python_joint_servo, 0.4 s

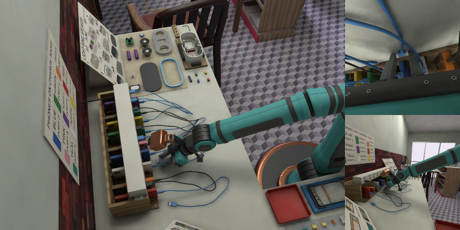R joints 21 -1 118 0 17 0, 725 -249 867, 67 -25 -70, 35 94 0, 26. Camera 889 310 1964, -21 -55 -81, -92 39 -3
arm.servo_j([0.358, -0.012, 2.058, -0.005, 0.291, 0.005])
arm.gripper.move(0.026)

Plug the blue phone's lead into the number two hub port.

arm.servo_j([0.356, -0.012, 2.061, -0.018, 0.282, 0.016])
arm.gripper.move(0.000)
